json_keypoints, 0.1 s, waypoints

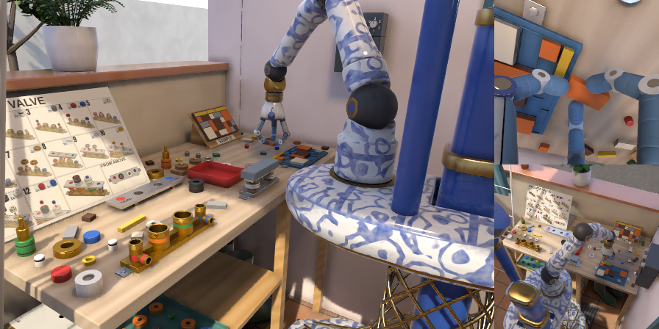R 431 -249 841, 0 -1 -100, 99 -14 0, 23, tips 0 -18 132, 18 9 132, -18 10 133. Base. Camera -123 893 1193, 47 -82 -32, -86 -50 3
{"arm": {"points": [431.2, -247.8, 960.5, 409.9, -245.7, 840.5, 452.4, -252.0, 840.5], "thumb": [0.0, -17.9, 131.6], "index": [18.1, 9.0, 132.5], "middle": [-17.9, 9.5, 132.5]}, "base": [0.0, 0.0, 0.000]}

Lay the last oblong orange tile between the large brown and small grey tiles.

{"arm": {"points": [352.0, -327.7, 956.7, 337.1, -327.3, 836.8, 365.3, -328.7, 836.6], "thumb": [0.0, -16.7, 131.0], "index": [12.0, 8.0, 129.4], "middle": [-12.1, 8.3, 129.5]}, "base": [0.1, -0.1, 0.000]}
